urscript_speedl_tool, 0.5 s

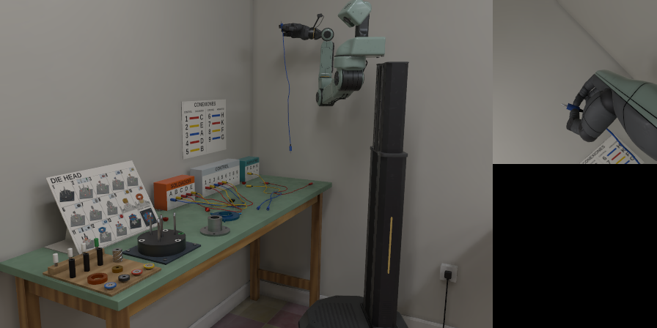R 189 -310 2560, -91 1 -42, -42 -18 89, 0, tips 22 42 128, 24 68 131, 8 54 76, -13 52 67. Base. Camera 586, 0 18 98, 100 0 0

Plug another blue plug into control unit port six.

speedl(in_tool([0.001, 0.000, 0.002, 0.00, 0.00, 0.00]), a=5)
rq_move(255)
set_thumb([0.000, 0.000, 0.000])
set_index([0.000, 0.000, 0.000])
set_middle([0.000, 0.000, 0.000])
set_ring([0.000, 0.000, 0.000])
set_base([0.000, 0.000, -0.207])
